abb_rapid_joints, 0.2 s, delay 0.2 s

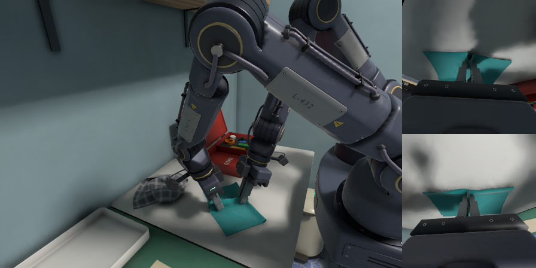R joints -51 60 -15 115 -49 0 43, 370 88 21, 23 25 -94, -74 67 -1, 5. L joints 10 50 10 100 -18 45 -118, 423 147 22, -23 -26 -94, 74 -67 0, 11. Torso joints 536. Base. Camera 190 631 451, 47 -81 -36, -87 -49 -4
T_ROB_R: MoveAbsJ [-51.2,59.9,-15.1,114.8,-49.4,0.2,43.5], vmax, fine, tool0;
T_ROB_R: g_MoveTo 4.6;
T_ROB_L: MoveAbsJ [10.3,50.1,9.9,100.4,-18.4,44.7,-118.0], vmax, fine, tool0;
T_ROB_L: g_MoveTo 10.8;
Set_torso [536.5];
Set_base [0.0,0.0,0.0];

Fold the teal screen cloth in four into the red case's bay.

T_ROB_R: MoveAbsJ [-46.3,52.0,-7.5,115.6,-49.5,9.2,40.5], vmax, fine, tool0;
T_ROB_R: g_MoveTo 4.1;
T_ROB_L: MoveAbsJ [9.7,44.7,11.6,101.1,-16.9,49.6,-117.5], vmax, fine, tool0;
T_ROB_L: g_MoveTo 6.2;
Set_base [0.0,-0.1,0.0];
